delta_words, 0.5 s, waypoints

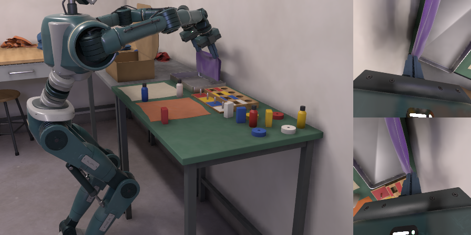R 182 360 1869, 39 91 17, 84 -42 34, 2. L 110 359 2046, 39 90 17, -83 43 -35, 2. Base. Camera 1305, 0 34 94, 100 1 0

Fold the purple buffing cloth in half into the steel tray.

R right 0 close 2 L right 0 close 2 B500500500
